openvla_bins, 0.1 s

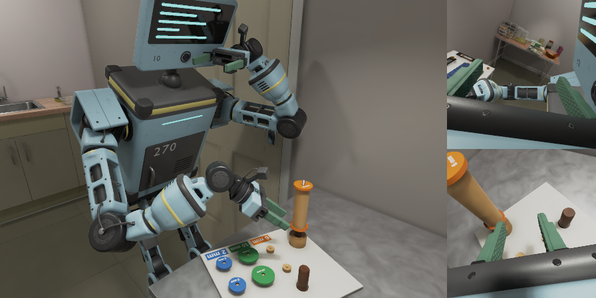R 158 186 727, 81 56 16, -6 36 -93, 48. L -34 -247 788, -59 42 -69, -81 -32 50, 110. Base. Camera 580, -1 -94 -35

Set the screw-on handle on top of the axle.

128 141 117 128 128 128 111 128 128 128 128 128 128 255 128 128 128
